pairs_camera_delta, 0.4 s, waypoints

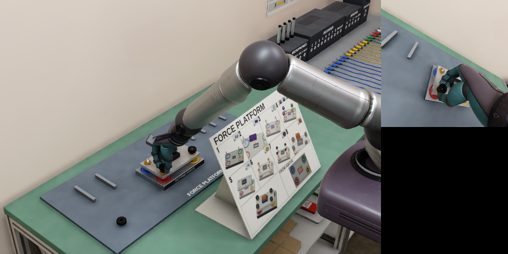R -81 116 1468, -1 85 53, -56 -44 70, 20, tips 15 28 125, 24 63 126, 6 62 125, -10 43 56, -22 42 51. Base. Camera 951, 1 -85 -53

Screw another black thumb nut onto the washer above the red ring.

rotation rx=-0.5 ry=+42.1 rz=+26.2 grip=-15 thumb thumb_x=+2 thumb_y=+16 thumb_z=-5 index index_x=-2 index_y=-10 index_z=-3 middle middle_x=+0 middle_y=-6 middle_z=-3 ring ring_x=+0 ring_y=-1 ring_z=+0 little little_x=+0 little_y=+0 little_z=+0 | base forward=+0 left=+0 turn_left=+0.0
